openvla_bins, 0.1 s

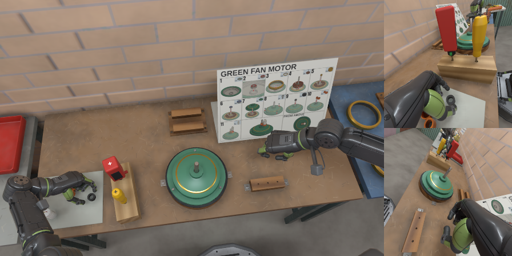R 265 98 942, 1 46 89, -97 -20 11, 7, tips 18 31 106, 18 63 108, 7 43 74, -9 40 66, -21 39 60. L -358 232 978, 34 63 69, -63 70 -33, 23, tips 15 -20 124, 15 -73 125, 6 -44 74, -10 -40 66, -22 -39 60. Base. Camera 1799, 0 -46 -89

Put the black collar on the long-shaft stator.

128 128 128 128 128 128 19 128 128 128 128 128 128 128 128 128 128 128 128 128 128 128 128 129 132 128 128 128 62 128 128 128 128 128 128 128 128 128 128 128 128 128 128 128 128 128 128
